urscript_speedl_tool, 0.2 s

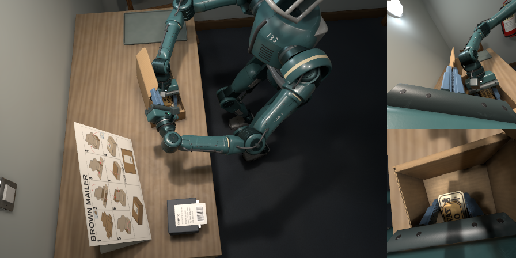R -118 1203 654, 8 94 -35, -96 -3 -28, 57. L -146 970 585, -32 0 95, 69 69 23, 2. Base. Camera 2083, 0 91 41, 100 0 0

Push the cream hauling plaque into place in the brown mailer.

speedl(in_tool([0.037, -0.002, 0.014, 0.00, 0.00, 0.00]), a=5) # right
rq_move(139) # right
speedl(in_tool([0.000, 0.000, 0.000, 0.00, 0.00, 0.00]), a=5) # left
rq_move(253) # left
set_base([0.000, 0.000, 0.00])
